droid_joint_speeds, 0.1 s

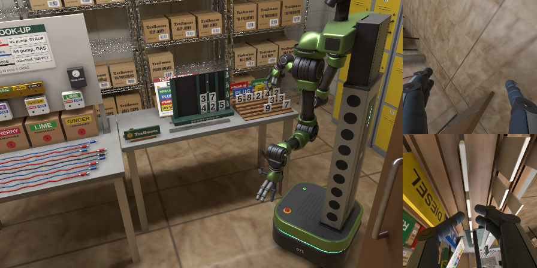R joints 20 11 119 10 -87 -153, 560 -306 869, 21 39 -90, -84 55 4, 18, tips 0 -18 146, 12 17 147, -12 17 147. L joints 89 -17 121 0 -107 -1, 86 562 694, 1 59 -81, -2 -81 -59, 126, tips 0 75 145, 12 -74 147, -12 -74 147. Torso joints 501. Base. Camera -478 1674 1760, 56 -66 -49, -78 -62 -6

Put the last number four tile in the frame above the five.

[0.00, -0.12, -0.10, 0.00, 0.22, -0.04, 0.86, 0.000, 0.000, 0.000, 0.000, 0.000, 0.000, 0.000, 0.000, 0.000, 0.00, 0.00, 0.00, 0.00, 0.00, 0.00, 0.00, 0.000, 0.000, 0.000, 0.000, 0.000, 0.000, 0.000, 0.000, 0.000, 0.000, 0.000, 0.000, 0.00]
